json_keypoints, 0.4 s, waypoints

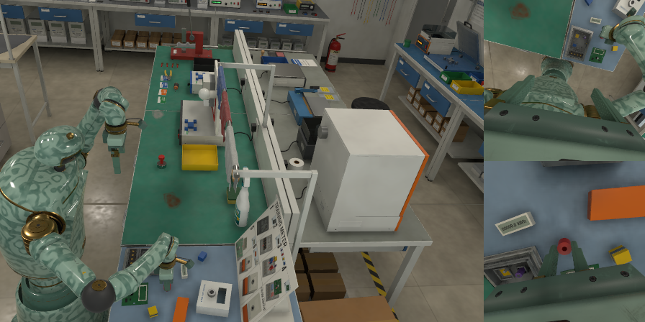R 509 -249 829, 1 0 -100, -2 -100 0, 26. L 345 -48 1254, 0 0 -100, 0 -100 0, 110. Base. Camera 554 -1221 2107, 15 80 -58, 99 -12 9
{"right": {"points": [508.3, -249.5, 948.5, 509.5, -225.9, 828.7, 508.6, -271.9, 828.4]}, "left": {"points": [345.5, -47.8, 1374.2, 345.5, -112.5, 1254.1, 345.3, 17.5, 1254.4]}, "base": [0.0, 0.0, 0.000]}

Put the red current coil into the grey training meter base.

{"right": {"points": [508.4, -249.6, 968.5, 509.4, -228.9, 848.7, 508.7, -269.0, 848.4]}, "left": {"points": [344.8, -47.9, 1374.7, 344.8, -113.1, 1254.8, 344.5, 16.9, 1254.6]}, "base": [0.0, -0.1, 0.000]}
